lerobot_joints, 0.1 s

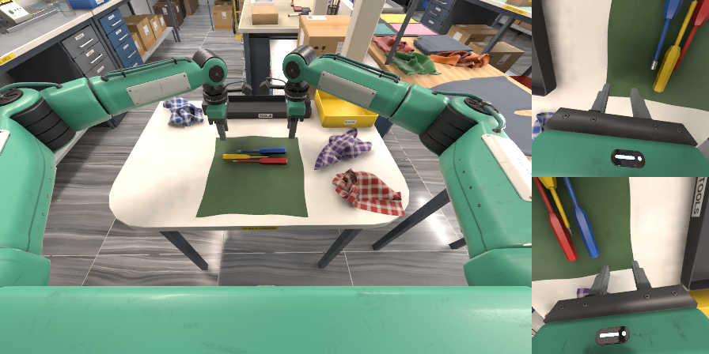R joints 85 23 -82 82 85 -96 -32, 661 -86 58, -1 0 -100, 100 0 -1, 42. L joints 90 31 -90 86 90 -90 -35, 659 143 50, 0 -1 -100, -100 0 0, 39. Torso joints 519. Base. Head 0 52. Camera 131 1 483, 61 0 -79, 0 -100 0
{"right_j1.pos": 85.5, "right_j2.pos": 23.0, "right_j3.pos": -81.6, "right_j4.pos": 81.5, "right_j5.pos": 85.2, "right_j6.pos": -95.9, "right_j7.pos": -32.2, "right_grip.pos": 38, "left_j1.pos": 90.4, "left_j2.pos": 30.5, "left_j3.pos": -90.1, "left_j4.pos": 85.6, "left_j5.pos": 90.1, "left_j6.pos": -89.6, "left_j7.pos": -34.8, "left_grip.pos": 35, "t1.pos": 519.2, "forward.pos": 0.0, "left.pos": 0.0, "turn_left.pos": 0.0, "pan.pos": 0.0, "tilt.pos": 52.0}

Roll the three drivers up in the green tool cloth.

{"right_j1.pos": 84.5, "right_j2.pos": 22.6, "right_j3.pos": -81.9, "right_j4.pos": 81.4, "right_j5.pos": 84.3, "right_j6.pos": -94.9, "right_j7.pos": -32.1, "right_grip.pos": 38, "left_j1.pos": 89.7, "left_j2.pos": 30.5, "left_j3.pos": -90.3, "left_j4.pos": 85.1, "left_j5.pos": 89.5, "left_j6.pos": -89.0, "left_j7.pos": -35.3, "left_grip.pos": 35, "t1.pos": 519.1, "forward.pos": 0.0, "left.pos": 0.0, "turn_left.pos": 0.0, "pan.pos": -0.1, "tilt.pos": 52.0}
